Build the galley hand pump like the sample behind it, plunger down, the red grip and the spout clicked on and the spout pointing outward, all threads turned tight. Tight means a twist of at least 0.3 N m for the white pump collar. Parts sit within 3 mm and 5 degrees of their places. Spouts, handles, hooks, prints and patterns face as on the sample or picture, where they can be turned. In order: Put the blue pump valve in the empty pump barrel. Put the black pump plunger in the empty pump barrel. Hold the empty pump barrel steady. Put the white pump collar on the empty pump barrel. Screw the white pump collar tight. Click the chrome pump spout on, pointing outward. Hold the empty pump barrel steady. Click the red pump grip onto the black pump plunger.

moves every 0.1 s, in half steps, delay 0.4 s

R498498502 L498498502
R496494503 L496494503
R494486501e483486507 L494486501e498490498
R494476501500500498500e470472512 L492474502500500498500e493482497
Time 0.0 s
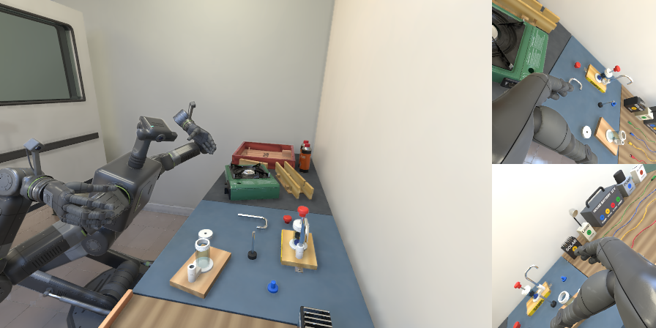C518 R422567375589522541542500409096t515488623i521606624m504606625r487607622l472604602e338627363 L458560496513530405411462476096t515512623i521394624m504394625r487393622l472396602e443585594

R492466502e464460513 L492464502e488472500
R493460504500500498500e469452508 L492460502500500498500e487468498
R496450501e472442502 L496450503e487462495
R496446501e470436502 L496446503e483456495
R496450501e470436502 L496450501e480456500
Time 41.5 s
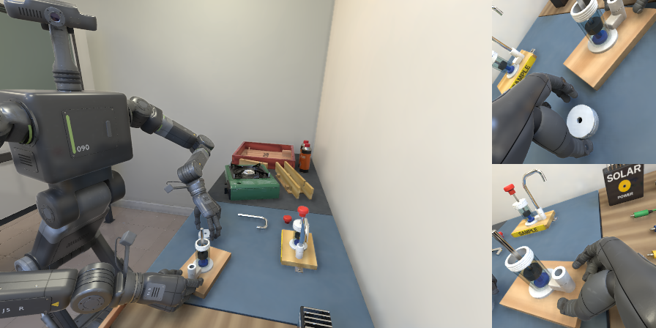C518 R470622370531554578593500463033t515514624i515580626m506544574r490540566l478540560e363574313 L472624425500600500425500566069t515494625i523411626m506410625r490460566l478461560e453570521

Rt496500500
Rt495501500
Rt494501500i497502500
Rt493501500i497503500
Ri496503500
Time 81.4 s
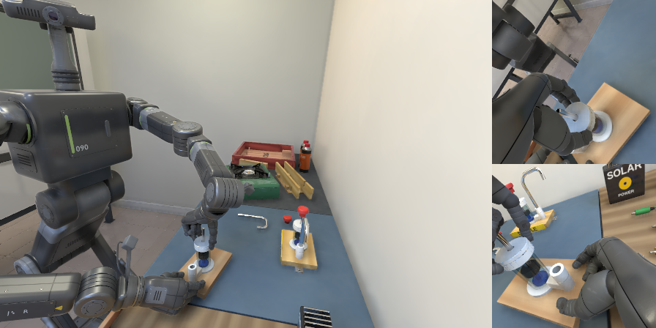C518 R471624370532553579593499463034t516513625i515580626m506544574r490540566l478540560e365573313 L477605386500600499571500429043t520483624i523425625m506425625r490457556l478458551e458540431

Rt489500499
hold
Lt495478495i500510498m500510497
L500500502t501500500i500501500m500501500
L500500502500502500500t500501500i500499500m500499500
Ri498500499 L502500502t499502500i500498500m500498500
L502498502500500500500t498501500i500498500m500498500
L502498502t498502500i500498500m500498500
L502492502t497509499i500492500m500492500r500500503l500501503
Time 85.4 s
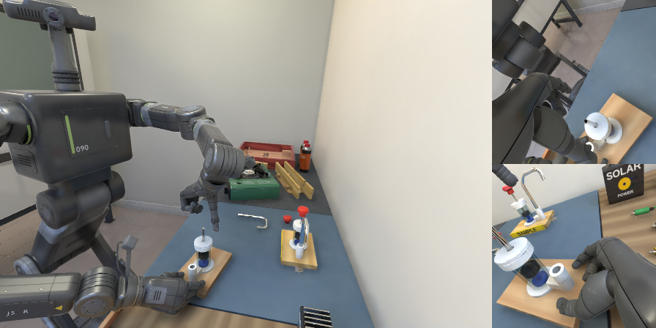C518 R471624370533553578593499462034t516513624i515580626m506544574r490540566l478540560e364574314 L477586387500600499570499429071t515511623i516395624m506456580r490459566l479461560e462527435

L515508522500482500500t500485500i499518496
L526518540500468500500t500488496i500514492
L536524556500456500500t500490491i500512484
L542532567500446502500t501488484i501510487
Ri497499500 L545532571498442502500t501490486i501510491
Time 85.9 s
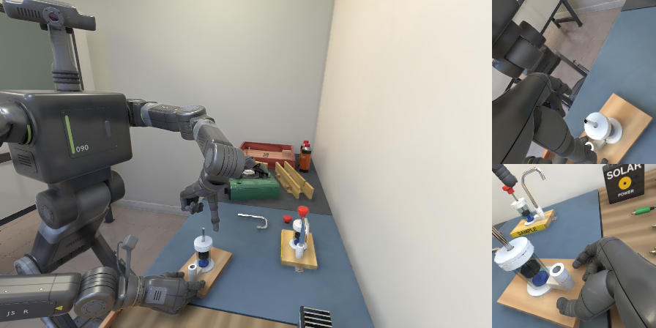C518 R470624370532553579593499463034t516514624i515581625m506544574r490540566l478540560e365574314 L477586387500600499571499430062t515506624i515402625m506456574r490459566l479461560e462527435

L545532573498440500500t501489490i502510497
L545532573500438500500t501489496i501506499
L545532571500438500500t501490499i501505500e522516591
L545534571500440502500t500496499i500504499m500500499r500500499l500500499e515514587
Rt489501500i498499501 L545532571500440500500t499504500i500501500m500501500r500501500l500501500e510516592
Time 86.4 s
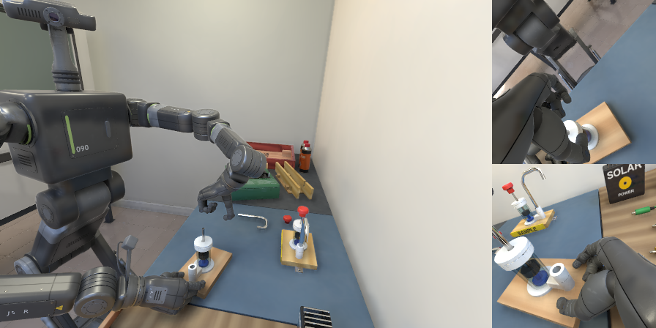C518 R471624370532553579593499463034t516514624i515581625m506544574r490540566l478540560e365574313 L485592400500600499592500461031t516486610i516424608m506456574r490459566l479461560e471532452

L545534571500440500500t500502500i500501500m500500501
L545534573500440500500t500499500i500502500m500500501
Ri498500500 L547532570498440500500t501489497i502511496m500500498r500499498l500499498
L545532571500440500500t500497500i500500501m500499500r500499500l500499500
Ri498500499 L545532571500440500500i499497501m500500501
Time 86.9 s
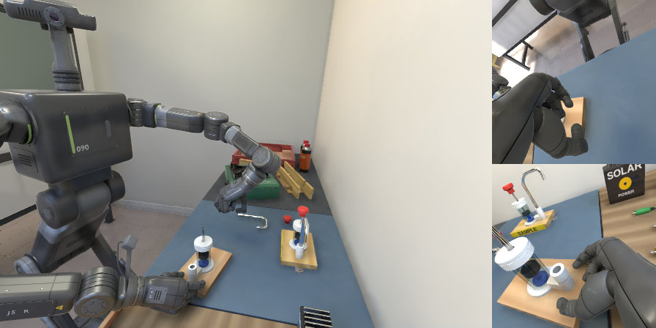C518 R471624370532553579593499463034t516513624i515580625m506544574r490540566l478540560e365574313 L496601417500600500599500513017t517476606i517432607m506456574r490459566l479461559e476536475

Rt489501498 L545534571500442500500i499494502m500500501r500500501
L547534570500440500500e483508567
L547534570500440500500e480506563
L544532569500440500500e479508559
Rt489501499 L542532567500442500500e478510555
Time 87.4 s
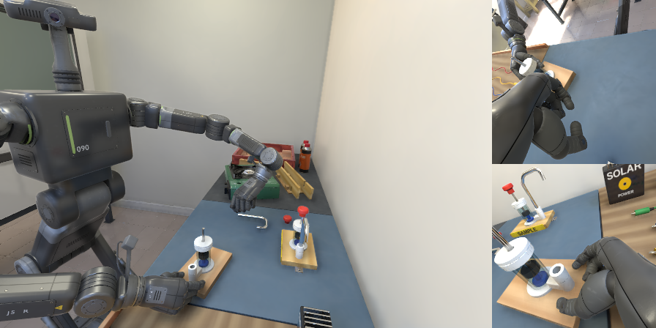C518 R471624370532553578593499463033t516514625i515580626m506544574r490540566l478540560e365574313 L507609435500600500579500561012t517472606i518435608m506456574r490459566l479461559e475541496

L541530561500446500500e480508545
L532524549500458500500
L523514532500470500500
L511508516500484498500
hold
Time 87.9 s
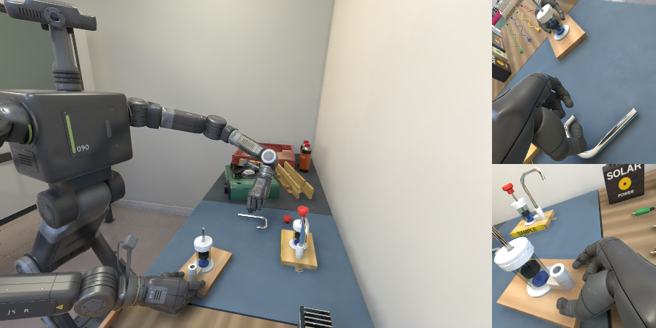C518 R471624370532553578593499462034t516513624i515580625m506544574r490540566l478540560e365574314 L518617452499600500539500592014t517474606i517433608m506457574r490459566l479461559e470544511

hold
hold
hold
hold
hold
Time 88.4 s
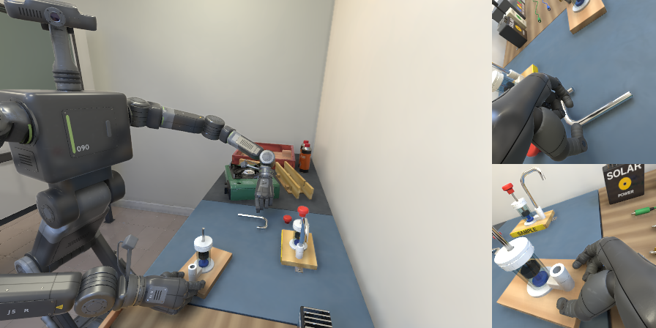C518 R471624370532553578593499463034t516513624i515580625m506544574r490540566l478540560e365574314 L523621460500600499516501599014t517474606i517433608m506457574r490459566l479461559e468545516

L499498496
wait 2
Ri499500500 L502500500
hold
Rt489501500 L500504498
L500508498
L500518498
L502528500
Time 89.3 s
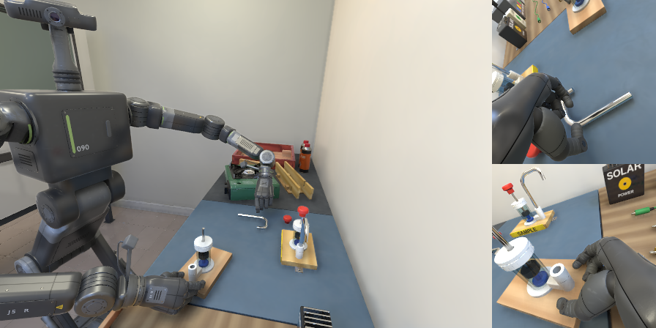C518 R471624370532553578593499463034t516513624i515580625m506544574r490540566l478540560e365574314 L523621460500600500517500599014t517474606i517433608m506457574r490459566l479461559e468545516

L502534500
L502534500
Rt489499499 L502530498
L500526500
Rt489499498i498499500 L500520500
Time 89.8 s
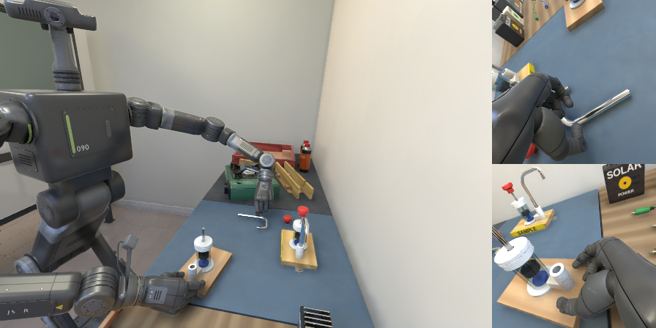C518 R471624370532553579593499463033t516514625i515581625m506544574r490540566l478540560e365573313 L523625460500600500517500599014t517474606i517433608m506457574r490459566l479461559e468547515

L500512498
L502506500
hold
L500502500
Lt501500500
